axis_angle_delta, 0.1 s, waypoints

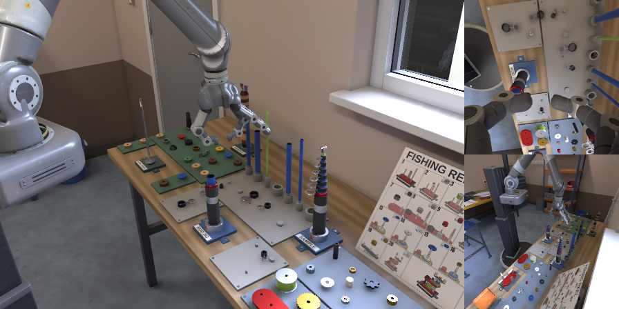R 536 -144 251, 3 -2 -100, 87 -49 4, 24, tips 0 -25 158, 30 124 157, 0 23 160, -30 124 157. Base. Camera -266 -850 763, 68 57 -46, 63 -78 -4

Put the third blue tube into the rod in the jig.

position: 7.9 1.5 3.2; rotation: 0.89 0.45 0.07 0.5; gripper: 2.5; thumb: 0.0 0.0 0.1; index: 0.0 0.1 0.0; middle: 0.0 0.0 0.0; ring: 0.0 0.0 0.0
base: 0.0 0.0 -0.1
